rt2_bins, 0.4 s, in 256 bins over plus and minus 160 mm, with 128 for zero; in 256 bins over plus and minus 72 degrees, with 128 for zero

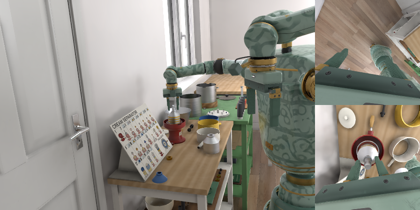R 431 -615 206, 0 0 -100, -99 12 0, 42. L 391 380 424, 0 0 -100, 0 -100 0, 110. Base. Camera 769 1093 662, -14 -96 -24, -98 16 -8

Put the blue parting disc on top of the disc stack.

0 133 141 160 128 128 128 158 128 128 128 128 128 128 0 128 128 128
